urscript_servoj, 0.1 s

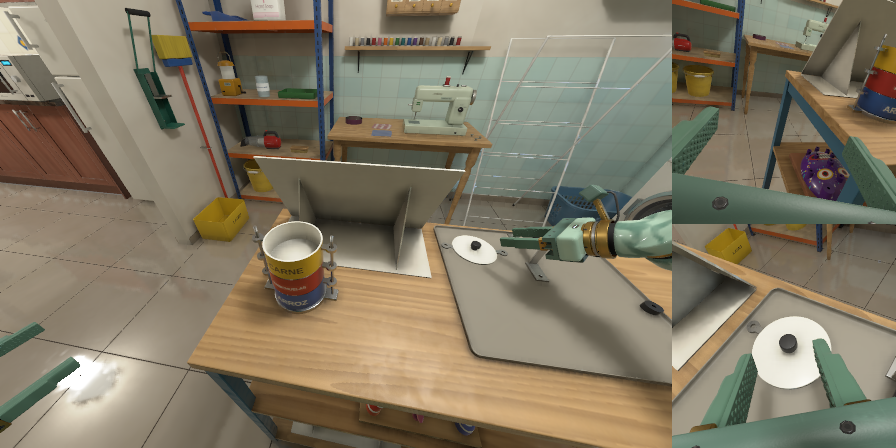R joints 102 50 -97 72 -57 44 -67, 712 -253 95, 50 65 -57, 79 -62 0, 50. L joints -42 4 69 118 -63 72 -107, 222 503 76, 99 -15 -7, -15 -99 -2, 110. Torso joints 201. Base. Head 18 38. Camera 211 26 446, 75 24 -62, 30 -95 0
servoj([1.7764, 0.8800, -1.6983, 1.2524, -0.9884, 0.7627, -1.1674]) # right
rq_move(138) # right
servoj([-0.7345, 0.0724, 1.2101, 2.0592, -1.0916, 1.2541, -1.8667]) # left
rq_move(0) # left
set_torso([0.201])
set_base([0.000, 0.000, 0.0000])
set_head([0.3059, 0.6682])

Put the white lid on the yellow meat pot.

servoj([1.7603, 0.8563, -1.6941, 1.2299, -0.9846, 0.7521, -1.1722]) # right
servoj([-0.7340, 0.0734, 1.2095, 2.0588, -1.0921, 1.2531, -1.8657]) # left
set_base([0.000, 0.000, 0.0001])
